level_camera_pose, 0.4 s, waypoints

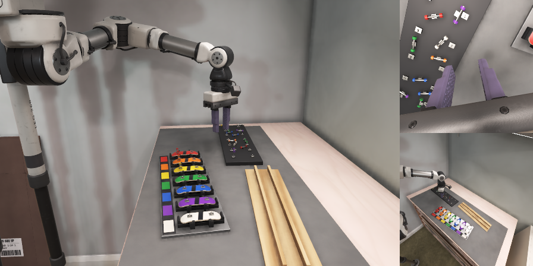R 63 290 934, 0 100 -1, -77 -1 -64, 34. Base. Camera 375, -1 31 95, 100 2 0
R516572484500600499423499436034 B500500500

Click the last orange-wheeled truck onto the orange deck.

R526578490500600500403500477034
